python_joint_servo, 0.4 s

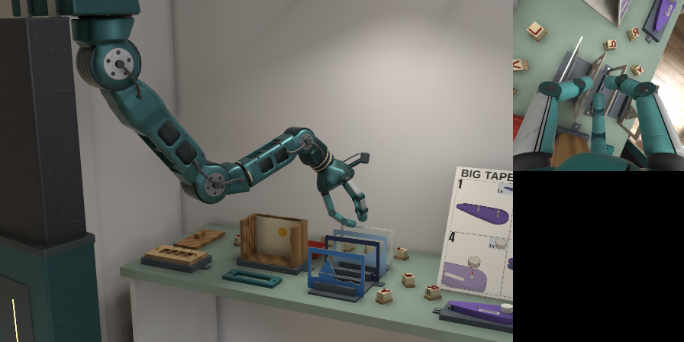R joints 17 31 80 -5 -63 139, 613 -246 144, 8 -55 -83, -98 -21 4, 20, tips 0 -18 152, 16 9 152, -15 9 153. Torso joints 717. Camera -788 -1144 642, 73 64 -22, 65 -76 -2
arm.servo_j([0.290, 0.545, 1.392, -0.092, -1.091, 2.419])
arm.gripper.move(0.020)
arm.move_thumb(0.000, -0.018, 0.152)
arm.move_index(0.016, 0.009, 0.152)
arm.move_middle(-0.015, 0.009, 0.153)
torso.move(0.717)

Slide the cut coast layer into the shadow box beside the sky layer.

arm.servo_j([0.288, 0.530, 1.359, -0.095, -1.042, 2.426])
arm.gripper.move(0.018)
arm.move_thumb(0.000, -0.017, 0.152)
arm.move_index(0.015, 0.009, 0.152)
arm.move_middle(-0.014, 0.008, 0.153)
